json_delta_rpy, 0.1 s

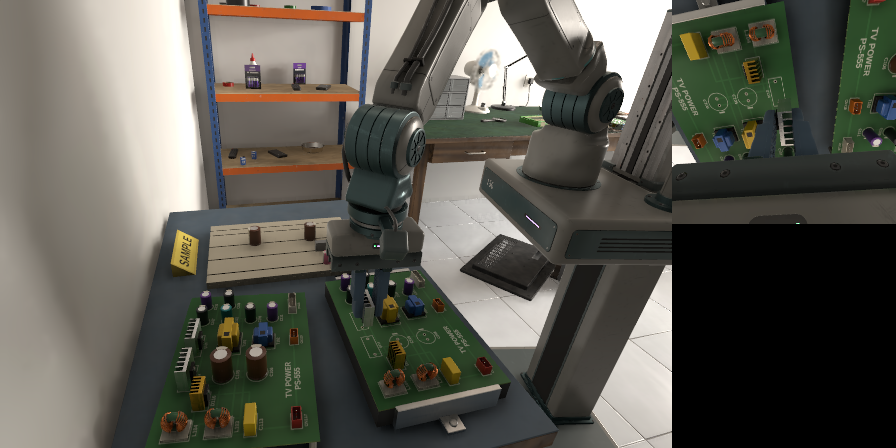R 516 364 93, 0 0 -100, 99 13 1, 16. Camera 592 774 423, -6 -89 -45, -100 5 4

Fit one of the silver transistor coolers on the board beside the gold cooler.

{"arm": {"position": {"x": -1.8, "y": 1.8, "z": -11.4}, "rotation": {"roll": -0.1, "pitch": -0.1, "yaw": 1.0}, "grip": 0.00}}
